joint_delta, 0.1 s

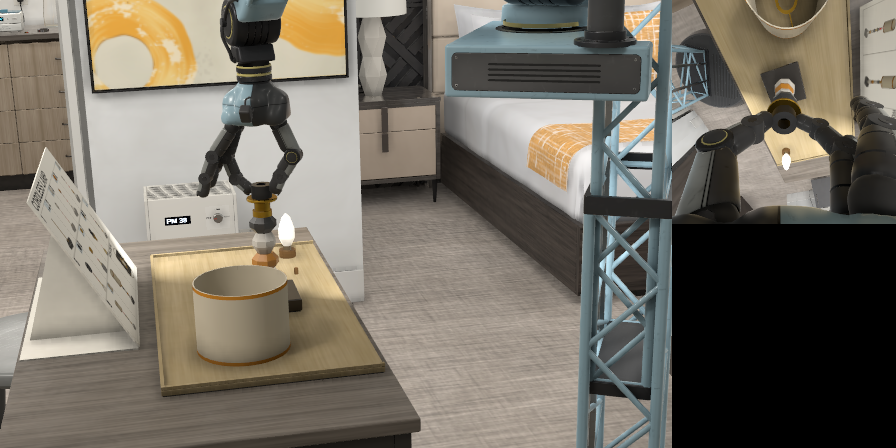R joints -70 62 -60 129 -97 -50 122, 515 174 236, -1 0 -100, 99 17 -1, 27, tips 0 -26 175, 30 95 176, 0 24 177, -30 100 175. Torso joints 768. Camera -218 1822 683, 33 -90 -28, -94 -33 -3

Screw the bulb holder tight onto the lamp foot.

R501502500499500500503486t500502500i500500500m500496500r500500500
